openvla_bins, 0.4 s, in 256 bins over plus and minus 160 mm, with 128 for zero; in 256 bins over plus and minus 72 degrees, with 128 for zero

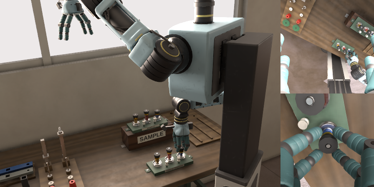R 188 248 1236, 5 92 38, -13 -37 92, 13, tips 19 -14 131, 19 15 131, -19 15 131, -19 -15 131. L -264 -245 1100, 5 93 37, 59 -33 73, 112, tips 19 66 131, 19 -66 131, -19 -66 131, -19 66 131. Base. Camera 777, -5 -93 -37

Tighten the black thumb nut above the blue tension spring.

128 128 128 124 57 99 29 128 128 128 128 128 128 128 128 128 128 128 128 128 128 128 128 128 128 255 128 128 128 128 128 128 128 128 128 128 128 128 128 128 128
